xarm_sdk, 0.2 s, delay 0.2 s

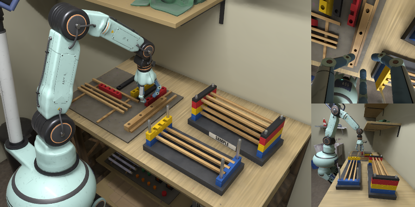R 405 -38 158, 5 4 -100, -16 -99 -5, 46, tips 0 -31 147, 27 16 146, -27 15 147. Base. Camera -426 -884 1033, 57 55 -61, 67 -74 -4
arm.set_servo_cartesian([405.1, -37.5, 157.8, -177.4, -2.7, -9.1])
arm.set_gripper_position(275)
arm.move_thumb(0.0, -31.0, 146.6)
arm.move_index(26.9, 15.7, 146.2)
arm.move_middle(-26.8, 15.3, 146.6)
base.move(0.0, 0.0, 0.0)

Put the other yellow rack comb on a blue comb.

arm.set_servo_cartesian([468.5, 30.9, 129.7, -178.1, -4.1, -5.4])
arm.set_gripper_position(276)
arm.move_thumb(0.0, -30.5, 146.6)
arm.move_index(27.0, 15.7, 146.1)
arm.move_middle(-26.4, 15.8, 146.6)
base.move(-0.1, 0.0, 0.0)
